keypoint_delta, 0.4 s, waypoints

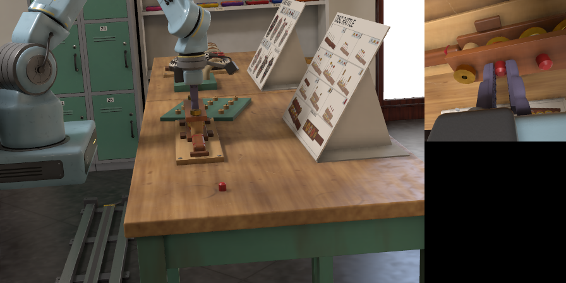R -59 320 1615, 0 100 0, -6 0 100, 13. Base. Camera 405, -1 25 97, 100 6 0

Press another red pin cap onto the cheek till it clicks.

R500500500501500485499500515 B500500500
